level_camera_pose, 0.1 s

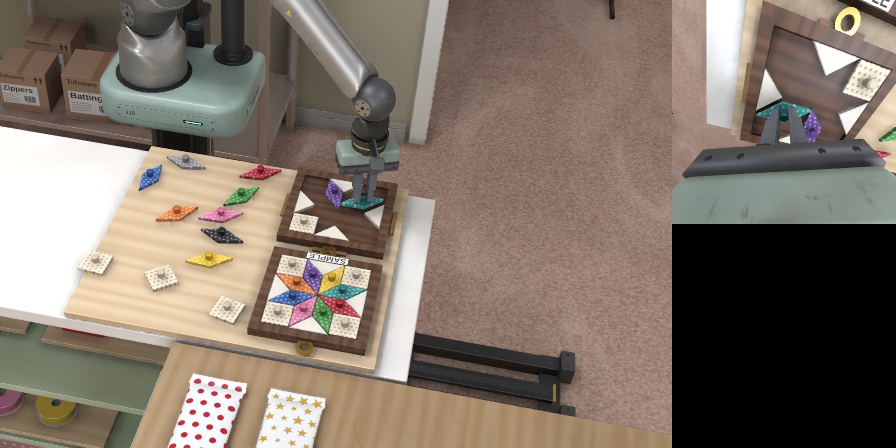R 132 1202 1375, 0 100 0, -98 0 -21, 13. Camera 1265, 5 68 73, 100 -7 0
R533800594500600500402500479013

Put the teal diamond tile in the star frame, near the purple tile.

R533801594500600500402500479000
